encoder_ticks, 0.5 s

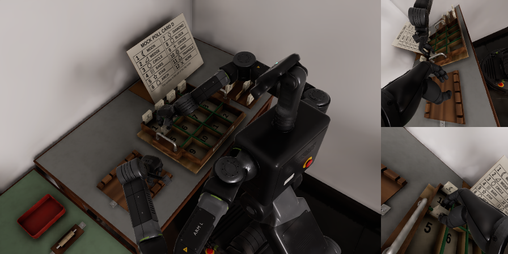R joints 91 2 -97 92 49 -78 85, 478 126 81, 2 0 -100, 98 21 2, 15, tips 14 32 125, 24 62 126, 6 62 125, -10 43 56, -22 42 51. L joints 103 113 -89 134 116 -68 -38, 256 348 165, 0 0 -100, -54 84 0, 30, tips 15 -25 124, 24 -70 125, 7 -69 125, -10 -41 66, -22 -39 60. Torso joints 252. Base. Camera -261 634 1150, 48 -42 -77, -66 -75 1
3088,2070,950,3099,2601,1163,3017,15,14,32,125,24,62,126,6,62,125,-10,43,56,-22,42,51,3216,3328,1037,3572,3365,1270,1613,30,15,-25,124,24,-70,125,7,-69,125,-10,-41,66,-22,-39,60,252,0,0,2048

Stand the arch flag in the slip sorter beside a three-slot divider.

3088,2070,950,3099,2601,1162,3018,22,14,28,125,24,66,126,6,65,125,-10,41,63,-22,40,56,3216,3328,1037,3573,3365,1270,1613,30,15,-24,124,24,-70,125,6,-69,125,-10,-40,65,-21,-39,60,252,0,0,2048
